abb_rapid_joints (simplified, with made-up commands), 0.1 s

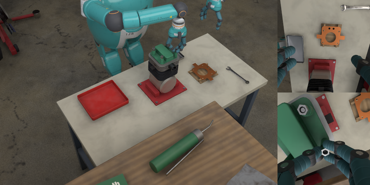R joints 127 38 -80 84 109 -92 8, 489 17 299, 0 0 -100, 41 91 0, 0, tips 0 -10 145, 12 7 146, -12 7 146. L joints 133 86 -92 107 -66 93 48, 454 279 338, 0 -1 -100, 100 -1 0, 95, tips 0 56 145, 12 -56 147, -12 -56 147. Torso joints 421. Base. Camera 1422 -826 1374, -55 36 -75, 56 83 -1
T_ROB_R: MoveAbsJ [126.6,37.8,-80.0,83.8,108.6,-91.5,7.6], v10, fine, tool0;
T_ROB_R: g_MoveTo 0.1;
T_ROB_R: Set_thumb [0.0,-10.4,145.1];
T_ROB_R: Set_index [11.5,6.6,146.3];
T_ROB_R: Set_middle [-11.5,6.9,146.0];
T_ROB_L: MoveAbsJ [132.8,86.2,-92.4,107.4,-65.5,92.9,47.6], v10, fine, tool0;
T_ROB_L: g_MoveTo 95.0;
T_ROB_L: Set_thumb [0.0,56.3,145.2];
T_ROB_L: Set_index [11.5,-55.8,146.6];
T_ROB_L: Set_middle [-11.5,-55.8,146.6];
Set_torso [421.3];
Set_base [0.0,0.0,0.0];

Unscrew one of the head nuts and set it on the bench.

T_ROB_R: MoveAbsJ [124.2,37.1,-77.2,83.2,106.3,-93.4,-21.8], v150, fine, tool0;
T_ROB_R: g_MoveTo 0.0;
T_ROB_R: Set_thumb [0.0,2.0,139.6];
T_ROB_R: Set_index [11.5,-2.1,142.6];
T_ROB_R: Set_middle [-11.5,-0.1,143.0];
T_ROB_L: MoveAbsJ [132.4,86.1,-92.6,107.3,-65.6,92.5,47.4], v20, fine, tool0;
T_ROB_L: g_MoveTo 94.6;
T_ROB_L: Set_thumb [0.0,57.1,145.4];
T_ROB_L: Set_index [11.5,-55.3,146.3];
T_ROB_L: Set_middle [-11.5,-55.3,146.3];
Set_torso [423.2];
Set_base [-0.1,0.0,0.0];
